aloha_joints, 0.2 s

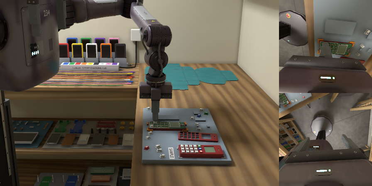R joints 170 40 -100 133 -73 72 -170, 230 -105 401, 0 0 -100, 0 -100 0, 110. L joints 97 57 -112 114 -74 -3 72, 415 244 50, 0 0 -100, 96 27 0, 0. Torso joints 700. Base. Camera 697 -893 530, -27 91 -32, 96 29 0
[1.689, 0.987, -1.948, 1.993, -1.288, -0.058, 1.264, 0.00, 2.958, 0.690, -1.745, 2.323, -1.272, 1.264, -2.969, 1.00, 0.700, 0.000, 0.000, 0.000]

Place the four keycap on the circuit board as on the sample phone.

[1.698, 0.987, -1.941, 1.997, -1.298, -0.049, 1.268, 0.27, 2.958, 0.690, -1.745, 2.323, -1.273, 1.264, -2.970, 1.00, 0.700, 0.000, 0.000, 0.000]
